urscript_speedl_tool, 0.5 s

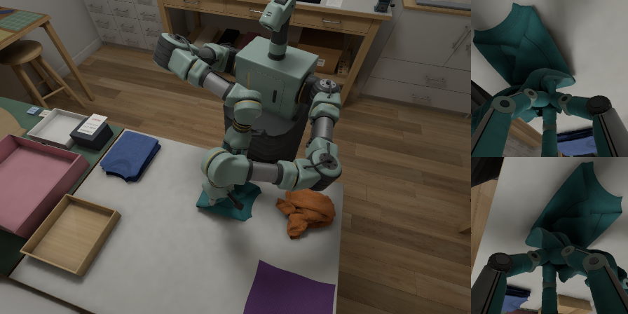R -15 714 513, -21 97 -11, -27 -17 -95, 2, tips 0 -9 143, 7 3 142, -8 5 142. L -63 714 375, -11 97 22, -32 17 -93, 2, tips 0 9 143, 8 -4 143, -7 -4 143. Base. Camera 863, 0 81 59, 100 0 0

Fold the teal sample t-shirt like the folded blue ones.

speedl(in_tool([0.004, 0.000, -0.001, 0.00, -0.01, 0.00]), a=5) # right
rq_move(216) # right
set_thumb([0.000, 0.000, 0.000]) # right
set_index([0.000, 0.000, 0.000]) # right
set_middle([0.000, 0.000, 0.000]) # right
speedl(in_tool([0.004, 0.000, -0.001, 0.00, -0.01, 0.00]), a=5) # left
rq_move(216) # left
set_thumb([0.000, 0.000, 0.000]) # left
set_index([0.000, 0.000, 0.000]) # left
set_middle([0.000, 0.000, 0.000]) # left
set_base([0.000, 0.001, 0.001])
